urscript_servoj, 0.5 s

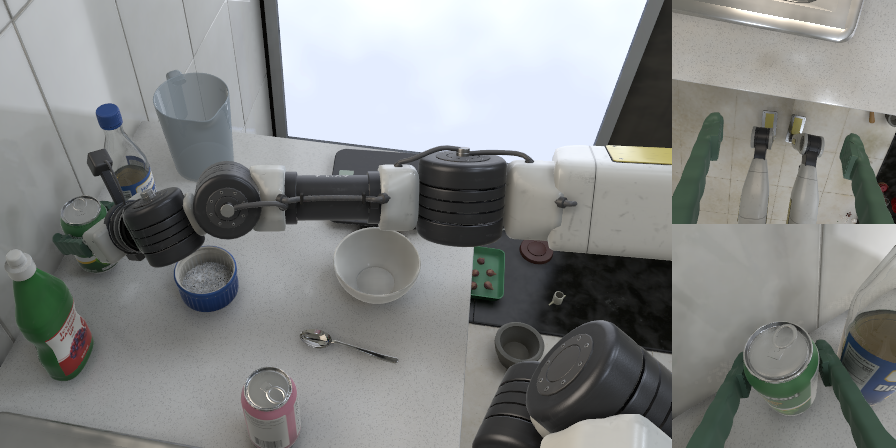R joints 118 3 -58 25 -23 -55 83, 1010 -279 74, 73 -37 -57, -45 -89 0, 64. L joints 155 13 -89 120 -81 27 -160, 430 59 105, 0 0 -100, 0 -100 0, 124. Torso joints 283. Camera 530 294 821, 13 -65 -75, -98 -18 -1
servoj([2.0674, 0.0542, -1.0148, 0.4341, -0.3978, -0.9630, 1.4495]) # right
rq_move(123) # right
servoj([2.6991, 0.2188, -1.5595, 2.0977, -1.4201, 0.4696, -2.7951]) # left
rq_move(0) # left
set_torso([0.283])

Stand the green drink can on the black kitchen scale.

servoj([2.0912, 0.0600, -0.9851, 0.4717, -0.4345, -1.0118, 1.4526]) # right
rq_move(136) # right
servoj([2.6995, 0.2194, -1.5585, 2.1000, -1.4200, 0.4697, -2.7929]) # left
